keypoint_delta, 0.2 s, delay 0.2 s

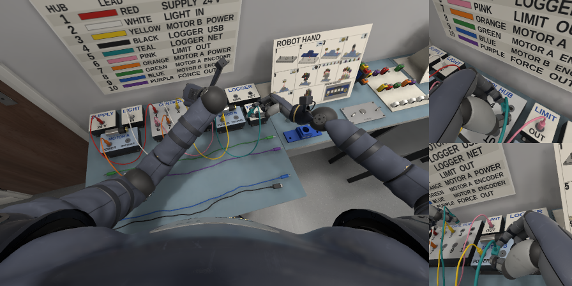R 143 520 394, -83 56 -3, -6 -4 100, 5, tips 15 32 124, 15 60 126, 7 44 65, -10 42 58, -22 41 53. L -50 514 468, 23 82 53, 92 0 -40, 5, tips 15 -33 125, 15 -60 126, 7 -45 66, -10 -42 58, -22 -41 53. Base. Head 0 63. Camera 666, 0 89 45, 100 0 0

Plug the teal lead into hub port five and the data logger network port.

R495516482483474516486475507t501506499i501494498m500500500r500501500l501501499 L508507522456500519462500503t501492498i501508498m500500499r500500499l500500500 B500500500
